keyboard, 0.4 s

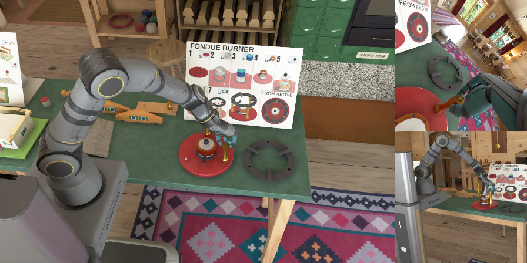R 70 825 694, 0 100 -1, 95 0 -30, 11, tips 12 21 105, 13 54 106, 5 36 62. Base. Camera 936, -2 74 67, 100 3 0

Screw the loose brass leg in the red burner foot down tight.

> w1 e20 x11 thumb 1 10 -3 index 2 -10 -3 middle 0 0 -5
